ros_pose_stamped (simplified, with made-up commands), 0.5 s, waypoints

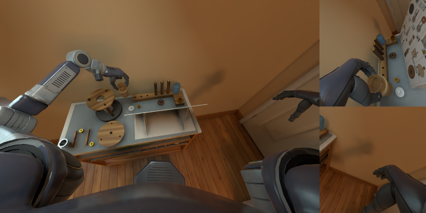R 392 -572 300, 0 0 -100, 100 0 0, 96, tips 15 -12 123, 21 106 124, 4 106 125, -13 107 122, -28 104 102. L 549 244 261, 0 0 -100, -63 78 0, 43, tips 15 -16 125, 24 -74 126, 6 -74 125, -10 -43 56, -22 -42 51. Base. Head 2 57. Camera 104 2 723, 55 2 -84, 3 -100 0
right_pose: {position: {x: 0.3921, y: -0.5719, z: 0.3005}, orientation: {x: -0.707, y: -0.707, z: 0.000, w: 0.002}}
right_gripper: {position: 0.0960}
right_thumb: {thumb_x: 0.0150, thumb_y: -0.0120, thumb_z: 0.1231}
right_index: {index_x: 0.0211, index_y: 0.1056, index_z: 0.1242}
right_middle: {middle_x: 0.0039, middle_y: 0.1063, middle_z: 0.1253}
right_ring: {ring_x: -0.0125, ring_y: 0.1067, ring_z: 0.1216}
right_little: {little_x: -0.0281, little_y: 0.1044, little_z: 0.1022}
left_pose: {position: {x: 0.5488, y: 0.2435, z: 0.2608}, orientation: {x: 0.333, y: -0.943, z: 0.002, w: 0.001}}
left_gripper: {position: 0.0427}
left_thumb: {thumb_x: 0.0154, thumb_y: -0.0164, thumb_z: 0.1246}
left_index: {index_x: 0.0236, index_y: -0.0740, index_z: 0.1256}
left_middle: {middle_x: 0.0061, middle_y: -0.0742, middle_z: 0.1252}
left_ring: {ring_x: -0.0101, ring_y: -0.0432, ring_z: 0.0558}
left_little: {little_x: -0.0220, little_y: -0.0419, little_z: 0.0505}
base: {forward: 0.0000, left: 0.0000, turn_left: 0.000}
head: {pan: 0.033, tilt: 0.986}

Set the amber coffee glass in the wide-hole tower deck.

right_pose: {position: {x: 0.3919, y: -0.5715, z: 0.3010}, orientation: {x: -0.707, y: -0.707, z: 0.000, w: 0.001}}
left_pose: {position: {x: 0.5202, y: 0.3895, z: 0.3009}, orientation: {x: 0.430, y: -0.903, z: 0.003, w: 0.004}}
left_gripper: {position: 0.0277}
left_thumb: {thumb_x: 0.0163, thumb_y: -0.0320, thumb_z: 0.1224}
left_index: {index_x: 0.0229, index_y: -0.0663, index_z: 0.1244}
left_middle: {middle_x: 0.0060, middle_y: -0.0664, middle_z: 0.1232}
left_ring: {ring_x: -0.0102, ring_y: -0.0434, ring_z: 0.0557}
left_little: {little_x: -0.0213, little_y: -0.0411, little_z: 0.0512}
